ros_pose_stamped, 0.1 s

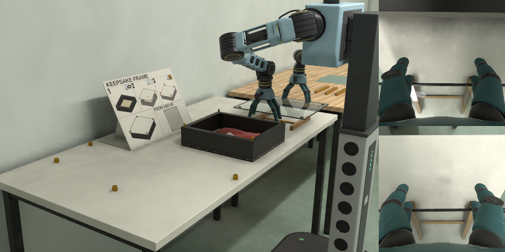R 318 -385 877, 0 8 -100, -100 0 0, 112, tips 19 -66 131, 19 66 131, -19 66 131, -19 -66 131. L 318 -19 875, 0 -8 -100, 100 0 0, 112, tips 19 66 131, 19 -66 131, -19 -66 131, -19 66 131. Base. Camera -552 1831 1446, 55 -78 -30, -82 -57 0
right_pose: {position: {x: 0.3181, y: -0.3849, z: 0.8769}, orientation: {x: -0.708, y: 0.705, z: 0.028, w: 0.025}}
right_gripper: {position: 0.1117}
right_thumb: {thumb_x: 0.0188, thumb_y: -0.0665, thumb_z: 0.1307}
right_index: {index_x: 0.0186, index_y: 0.0659, index_z: 0.1311}
right_middle: {middle_x: -0.0186, middle_y: 0.0657, middle_z: 0.1307}
right_ring: {ring_x: -0.0186, ring_y: -0.0663, ring_z: 0.1308}
left_pose: {position: {x: 0.3182, y: -0.0190, z: 0.8750}, orientation: {x: 0.705, y: 0.708, z: -0.029, w: 0.029}}
left_gripper: {position: 0.1117}
left_thumb: {thumb_x: 0.0187, thumb_y: 0.0656, thumb_z: 0.1314}
left_index: {index_x: 0.0186, index_y: -0.0661, index_z: 0.1313}
left_middle: {middle_x: -0.0186, middle_y: -0.0656, middle_z: 0.1312}
left_ring: {ring_x: -0.0186, ring_y: 0.0661, ring_z: 0.1307}
base: {forward: 0.0000, left: 0.0000, turn_left: 0.000}

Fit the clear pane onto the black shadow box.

right_pose: {position: {x: 0.3190, y: -0.3736, z: 0.9001}, orientation: {x: -0.709, y: 0.704, z: 0.032, w: 0.027}}
right_thumb: {thumb_x: 0.0188, thumb_y: -0.0656, thumb_z: 0.1305}
right_index: {index_x: 0.0186, index_y: 0.0658, index_z: 0.1306}
right_middle: {middle_x: -0.0186, middle_y: 0.0659, middle_z: 0.1306}
right_ring: {ring_x: -0.0186, ring_y: -0.0659, ring_z: 0.1313}
left_pose: {position: {x: 0.3194, y: -0.0186, z: 0.8985}, orientation: {x: 0.707, y: 0.706, z: -0.032, w: 0.031}}
left_index: {index_x: 0.0186, index_y: -0.0654, index_z: 0.1313}
left_middle: {middle_x: -0.0186, middle_y: -0.0651, middle_z: 0.1313}
left_ring: {ring_x: -0.0186, ring_y: 0.0668, ring_z: 0.1313}
base: {forward: 0.0000, left: -0.0001, turn_left: 0.000}
